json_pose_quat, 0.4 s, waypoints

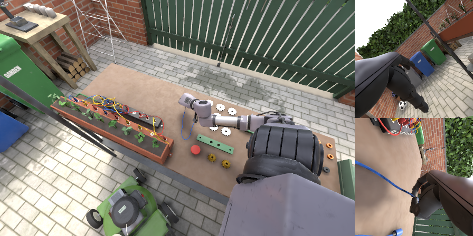R 382 -560 51, 15 -58 -80, 99 6 14, 0, tips 14 39 108, 21 53 110, 5 44 69, -11 40 61, -27 38 56. L 416 322 138, 55 1 -83, -82 16 -54, 96, tips 15 12 123, 26 -105 124, 5 -106 125, -16 -106 122, -40 -102 103. Base. Head -63 60. Camera 190 -59 782, 23 -44 -87, -89 -45 0
{"right": {"position": [0.382, -0.560, 0.051], "rotation": [0.272, 0.665, 0.676, -0.162], "gripper": 0.000, "thumb": [0.014, 0.039, 0.108], "index": [0.021, 0.053, 0.110], "middle": [0.005, 0.044, 0.069], "ring": [-0.011, 0.040, 0.061], "little": [-0.027, 0.038, 0.056]}, "left": {"position": [0.416, 0.322, 0.138], "rotation": [0.223, -0.620, 0.730, -0.183], "gripper": 0.096, "thumb": [0.015, 0.012, 0.123], "index": [0.026, -0.105, 0.124], "middle": [0.005, -0.106, 0.125], "ring": [-0.016, -0.106, 0.122], "little": [-0.040, -0.102, 0.103]}, "base": [0.000, 0.000, 0.000], "head": [-1.099, 1.051]}

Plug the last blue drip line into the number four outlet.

{"right": {"position": [0.471, -0.503, 0.100], "rotation": [0.131, 0.731, 0.668, -0.055], "thumb": [0.016, 0.043, 0.106], "index": [0.021, 0.048, 0.107], "middle": [0.005, 0.044, 0.066], "ring": [-0.011, 0.041, 0.058], "little": [-0.027, 0.038, 0.054]}, "left": {"position": [0.416, 0.322, 0.139], "rotation": [0.218, -0.622, 0.730, -0.182]}, "base": [0.001, 0.000, 0.000], "head": [-1.098, 1.051]}
